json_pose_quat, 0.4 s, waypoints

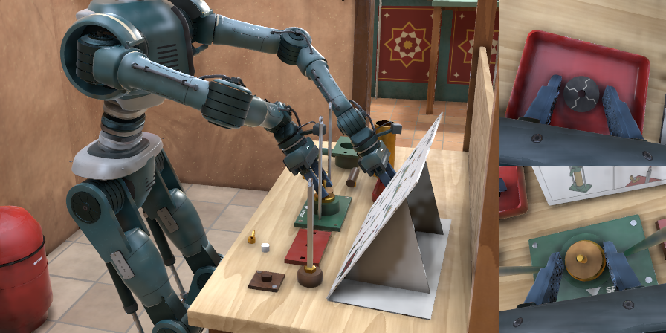R 490 -5 69, 57 0 -82, -1 -100 0, 49. L 651 148 20, 58 -1 -81, -2 -100 0, 50. Base. Camera 743 -1390 681, -28 89 -37, 96 29 -3
{"right": {"position": [0.490, -0.005, 0.069], "rotation": [0.001, 0.954, -0.006, 0.301], "gripper": 0.049}, "left": {"position": [0.651, 0.148, 0.020], "rotation": [0.002, 0.952, -0.012, 0.306], "gripper": 0.050}, "base": [0.000, 0.000, 0.000]}

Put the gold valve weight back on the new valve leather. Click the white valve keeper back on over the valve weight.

{"right": {"position": [0.491, -0.006, 0.072], "rotation": [0.000, 0.954, -0.007, 0.300], "gripper": 0.058}, "left": {"gripper": 0.058}}
